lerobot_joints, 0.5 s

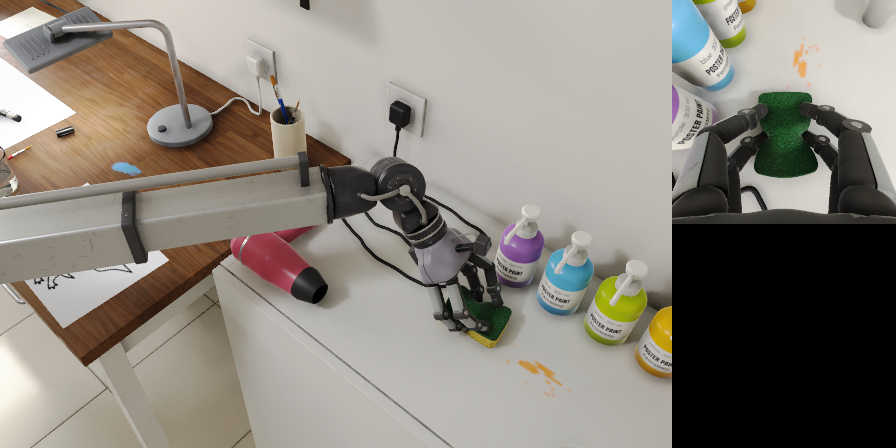R joints 81 184 232 -31 -63 142, 100 -1013 829, -38 -52 -76, -82 58 1, 35, tips 18 -26 147, 18 26 146, -18 26 146, -18 -24 146. Torso joints 686. Camera -444 -778 1611, 69 -2 -73, -5 -100 -1
{"j1.pos": 80.8, "j2.pos": 184.4, "j3.pos": 232.1, "j4.pos": -30.8, "j5.pos": -62.9, "j6.pos": 142.1, "grip.pos": 28, "thumb_x.pos": 18.4, "thumb_y.pos": -25.6, "thumb_z.pos": 146.6, "index_x.pos": 18.4, "index_y.pos": 25.6, "index_z.pos": 146.4, "middle_x.pos": -18.4, "middle_y.pos": 26.3, "middle_z.pos": 146.2, "ring_x.pos": -18.4, "ring_y.pos": -24.4, "ring_z.pos": 145.9, "t1.pos": 686.2}

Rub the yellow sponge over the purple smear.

{"j1.pos": 81.8, "j2.pos": 169.1, "j3.pos": 216.3, "j4.pos": -30.5, "j5.pos": -62.1, "j6.pos": 141.3, "grip.pos": 28, "thumb_x.pos": 18.4, "thumb_y.pos": -26.0, "thumb_z.pos": 146.4, "index_x.pos": 18.4, "index_y.pos": 25.1, "index_z.pos": 146.6, "middle_x.pos": -18.4, "middle_y.pos": 15.2, "middle_z.pos": 144.9, "ring_x.pos": -18.4, "ring_y.pos": -17.9, "ring_z.pos": 145.3, "t1.pos": 685.9}
